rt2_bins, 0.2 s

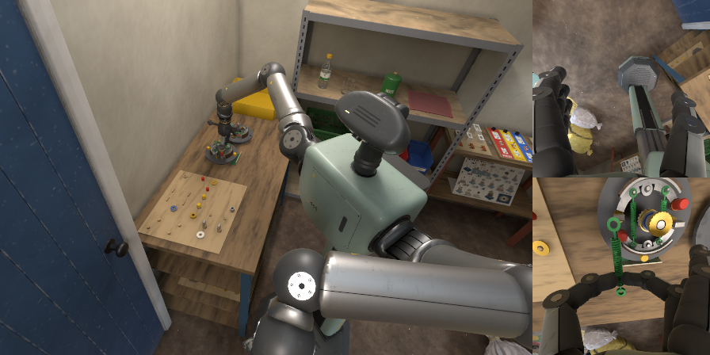R 76 -802 146, -4 -6 -100, -70 -71 7, 3, tips 0 -13 128, 23 87 141, 0 7 130, -23 87 141. L 494 265 508, 0 0 -100, 0 -100 0, 126, tips 0 76 145, 23 -74 147, 0 -74 147, -23 -74 147. Base. Camera 600 340 1135, -41 -59 -70, -86 51 8

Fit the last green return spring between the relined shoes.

0 128 128 128 128 128 128 255 128 128 128 128 128 128 128 128 128 128 128 128 129 129 128 128 128 128 0 128 128 128 128 128 128 128 128 128 128 128 128 126 126 128
